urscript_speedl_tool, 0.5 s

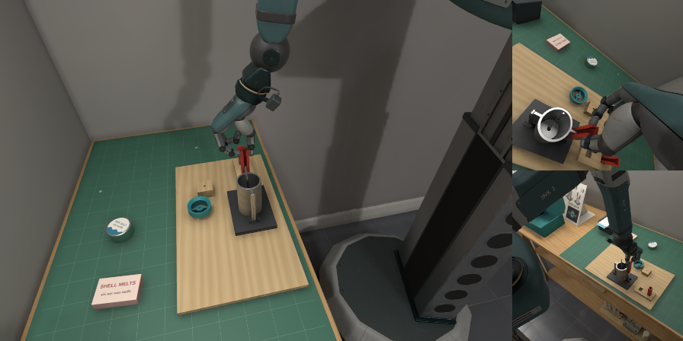R -55 419 550, 18 98 -1, -98 18 -2, 6, tips 15 19 124, 21 45 115, 6 36 73. Camera 576, -2 65 76, 100 3 0

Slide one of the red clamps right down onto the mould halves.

speedl(in_tool([0.000, 0.005, 0.024, 0.01, 0.03, 0.06]), a=5)
rq_move(255)
set_thumb([0.000, 0.000, 0.000])
set_index([0.000, 0.000, 0.000])
set_middle([0.000, 0.000, 0.000])
